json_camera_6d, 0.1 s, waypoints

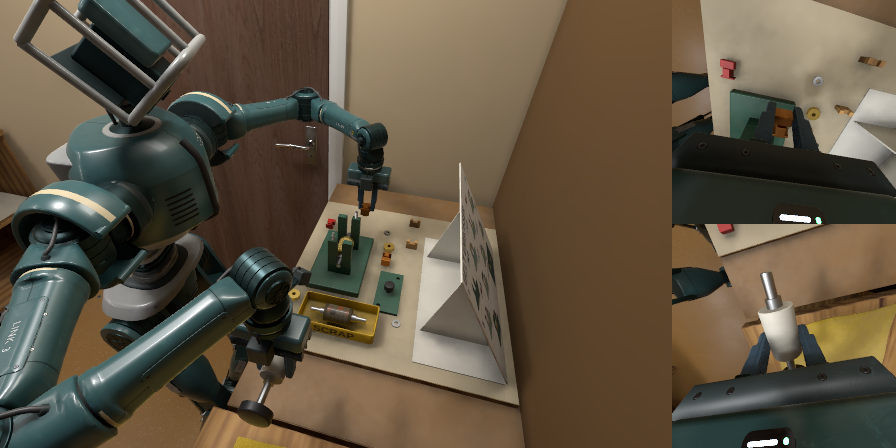R -97 229 573, -2 78 63, 96 18 -19, 39. L 88 -53 1006, -1 78 62, 97 17 -20, 23. Base. Camera 715, 2 -78 -63
{"right": {"position": [-0.097, 0.229, 0.573], "rotation": [0.263, -0.602, 0.754, 0.965, 0.181, -0.191], "gripper": 0.039}, "left": {"position": [0.088, -0.053, 1.006], "rotation": [0.261, -0.600, 0.756, 0.965, 0.171, -0.197], "gripper": 0.023}, "base": [0.000, 0.000, 0.000]}

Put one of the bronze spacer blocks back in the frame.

{"right": {"position": [-0.097, 0.228, 0.573], "rotation": [0.253, -0.601, 0.758, 0.967, 0.178, -0.181], "gripper": 0.031}, "left": {"position": [0.070, -0.072, 0.962], "rotation": [0.259, -0.602, 0.756, 0.966, 0.169, -0.196], "gripper": 0.013}, "base": [-0.001, 0.000, 0.000]}
